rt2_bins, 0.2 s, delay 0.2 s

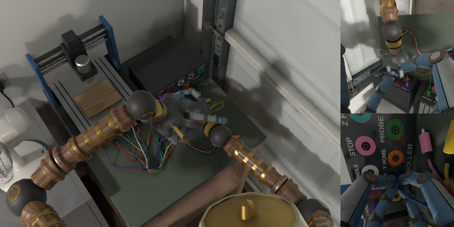R 912 45 864, 84 48 -26, -51 52 -68, 8, tips 0 -14 176, 16 1 177, 0 13 176, -11 1 174. L 666 46 1100, 26 -44 -86, -91 17 -37, 31, tips 0 25 163, 143 0 160, 0 -25 163, -146 0 157. Base. Camera 4 114 2301, 50 -2 -87, -9 -100 -3

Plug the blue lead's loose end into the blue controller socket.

0 127 128 129 128 128 128 255 128 128 128 128 128 128 128 128 128 128 128 128 127 128 128 128 128 128 214 128 128 128 128 128 128 128 128 128 128 128 128 128 128 128
